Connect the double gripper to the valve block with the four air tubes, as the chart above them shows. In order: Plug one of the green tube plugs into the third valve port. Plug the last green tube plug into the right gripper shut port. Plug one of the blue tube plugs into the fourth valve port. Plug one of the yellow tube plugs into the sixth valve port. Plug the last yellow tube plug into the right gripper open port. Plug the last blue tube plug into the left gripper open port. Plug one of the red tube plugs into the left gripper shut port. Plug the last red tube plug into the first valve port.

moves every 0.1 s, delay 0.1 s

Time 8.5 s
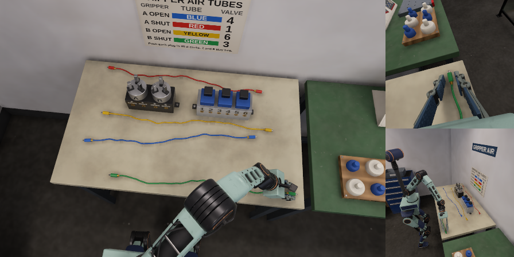C567 R596789304564576493489500401030e506667276

R501506500
hold
hold
R500504500500500501490
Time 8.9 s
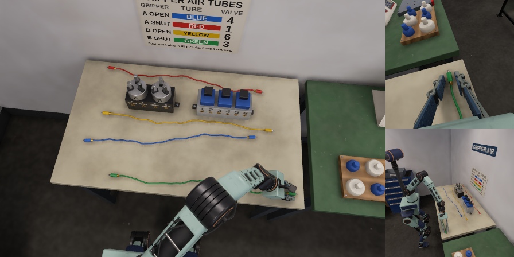C567 R596791304565576493489500401030e507669278

R501503500500500501490
R501503500500500500490
R500503501500500500476
hold
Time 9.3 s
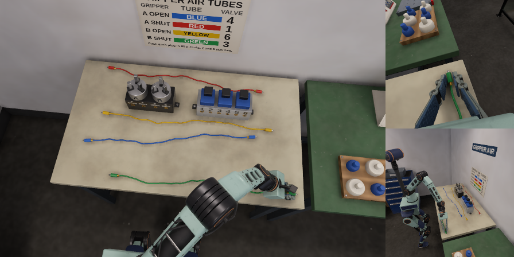C567 R596791303564576493489500401020e507669277

hold
hold
hold
hold
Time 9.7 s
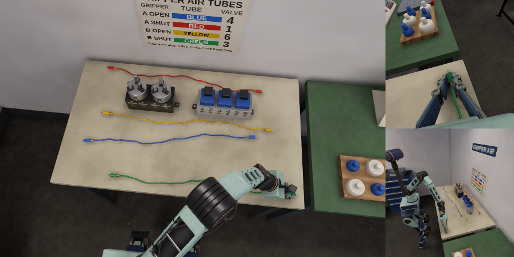C567 R596791303565576493489500401013e507669278

R497493503500498501500
R493483507500495501500
R485476514500490500500
R477477520500485500500
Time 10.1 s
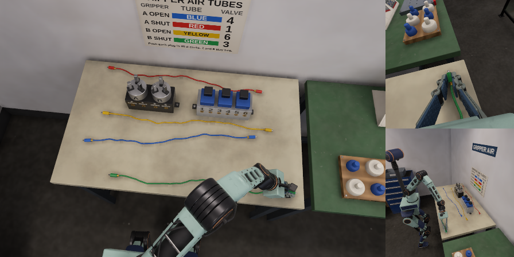C567 R595788305564577495493500400013e505666275

R473482525500483500500
R472488526500482500500
R470493528500481500500
R470496528500482500500
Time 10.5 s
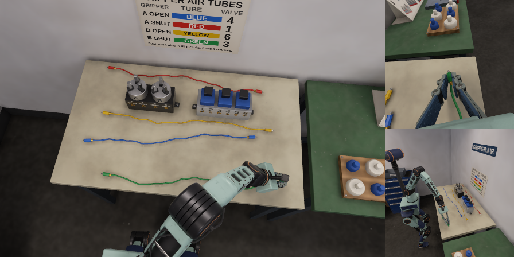C567 R585780314564576509514500401013e497658272

R470498529500482500500
R469500530500482500500
R469500529500482500500
R469500530500481501500
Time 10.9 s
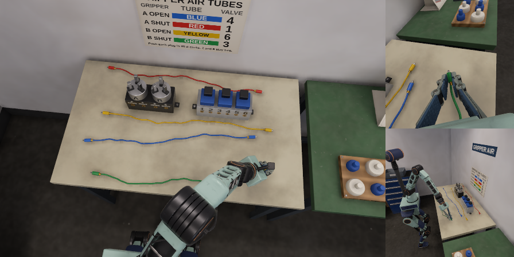C567 R571779328559576528543499410013e494655269

R469500530500481501500
R469499529501481500500
R469499529501482500500
R470499529500482501500
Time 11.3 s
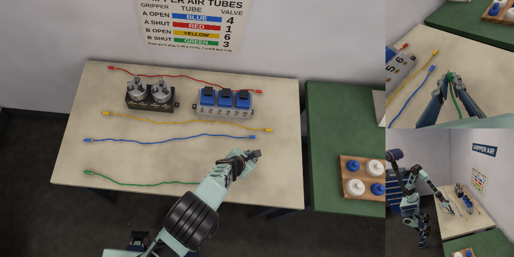C567 R557779340549576543567499425013e496655266

R469500531500481501500
R470500529501482500500
R470500529501482500500
R469500530500481500500
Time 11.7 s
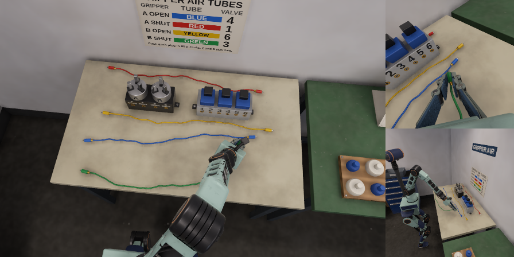C567 R545779352537577553582500443013e499656265

R470502529500482501500
R471502529501482501500
R474503526501484500500
R479503523500487500500
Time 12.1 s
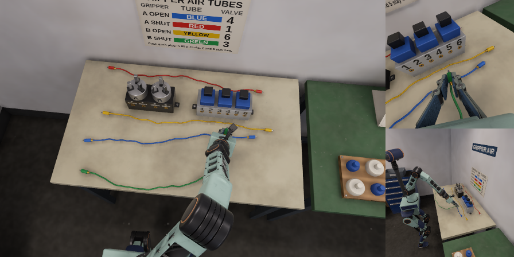C567 R530780366518577562596500471013e504660266

R485503519500490500500
R491503515500493500500
R496502509501495500500
R498501505
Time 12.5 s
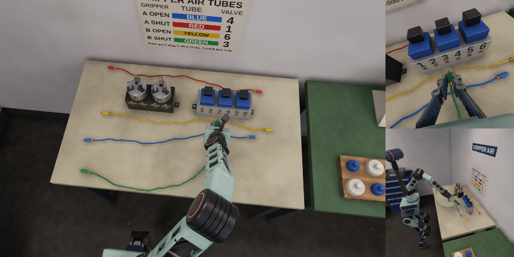C567 R523781375509577564599500487013e507664270

hold
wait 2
R500500500
hold
hold
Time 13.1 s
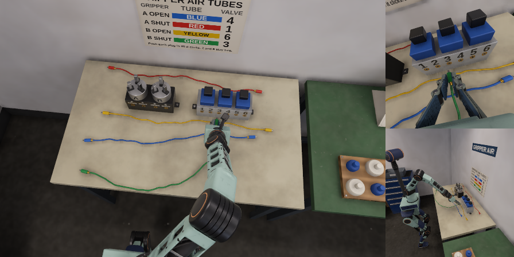C567 R523781376507576564599500489013e508665270

R502500504
R507499510
R508499514
R505500513
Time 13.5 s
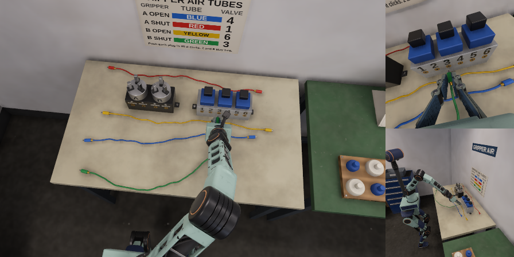C567 R525781379507576564599500489013e508665272

R501500511500500500500
R501500509
R501500510
R501500511
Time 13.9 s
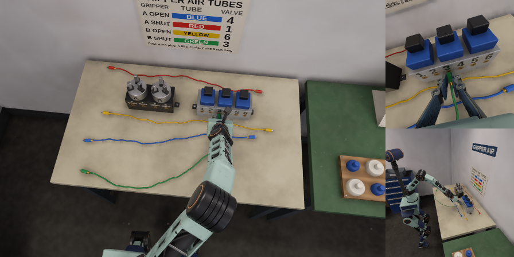C567 R525781382507577564599500489013e507667275

R501500511
R501500509
R501500509
hold
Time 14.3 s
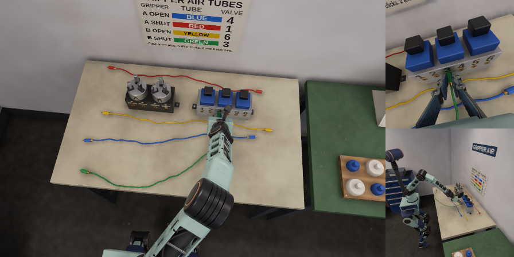C567 R526781384507577563599500489013e505667277

R501500510
hold
hold
R500501501501500500500
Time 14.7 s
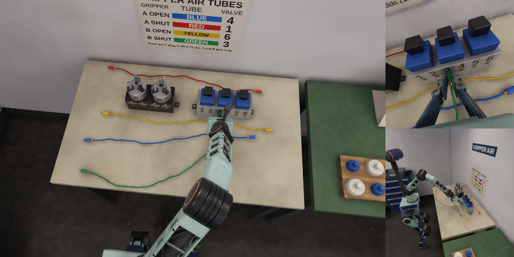C567 R526781384507578563599500489013e505667278

R499500501502500500500
R499500499
R499499498
hold
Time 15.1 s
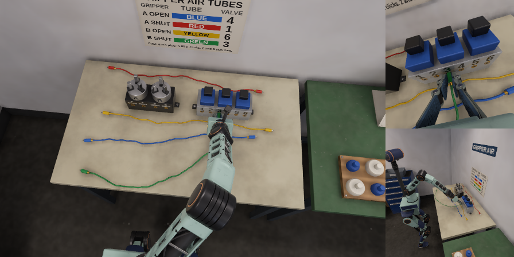C567 R525781384507577564599500489013e506667276

hold
R500499499
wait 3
R500500500
hold
hold
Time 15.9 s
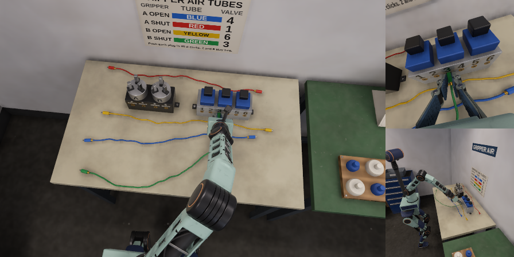C567 R525781384507576564599500489013e507667276

hold
R500500499500500500515
hold
R499499498
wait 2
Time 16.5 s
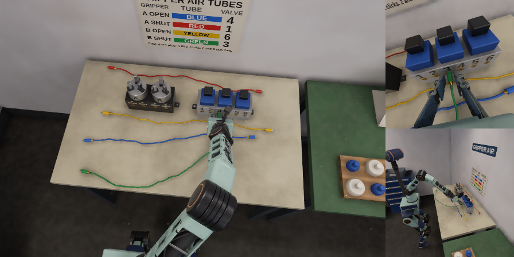C567 R525781383507577564599500489029e507667276

hold
R499492493
R495482485500499499500
R481475479500494499504
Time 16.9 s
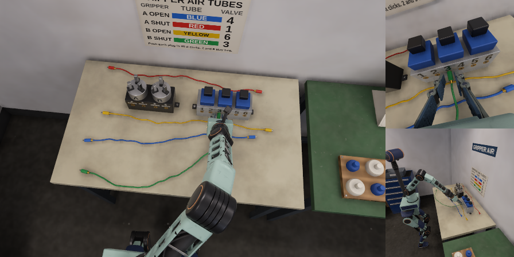C567 R525780382507577564599500489028e506666274

R465475478499489500500
R456481478499486500500
R451488478499485500500
R449494478499484501500
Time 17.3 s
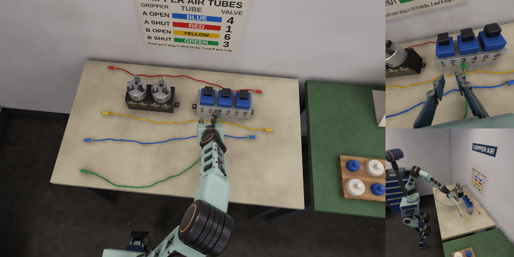C567 R509769371497577564600499506032e503657263

R449497479499484501500
R448499478499484501500
R447500477499484500500
R448501478499484500500
